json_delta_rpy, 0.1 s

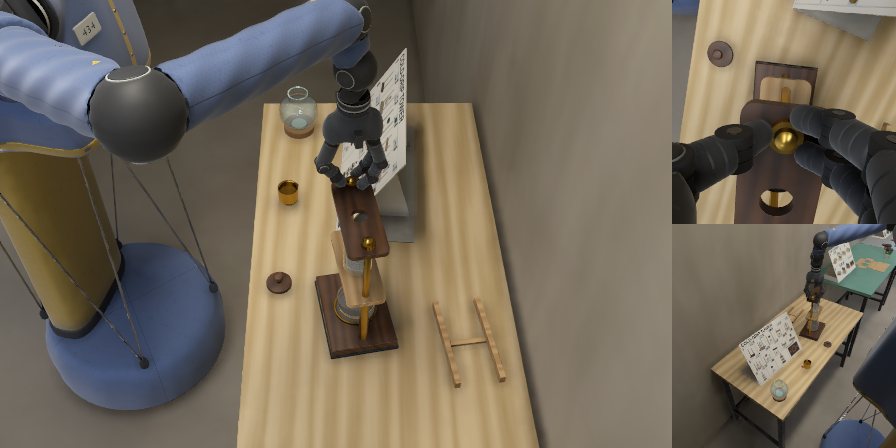R 717 -159 360, -1 0 -100, 89 45 -1, 14, tips 0 -20 176, 15 14 178, -15 19 178. Base. Camera 924 -1182 1421, -15 64 -75, 97 23 1

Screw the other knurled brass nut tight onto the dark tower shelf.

{"arm": {"position": {"x": 0.0, "y": 1.1, "z": 0.0}, "rotation": {"roll": -0.2, "pitch": -0.3, "yaw": -10.1}, "grip": 0.00}}
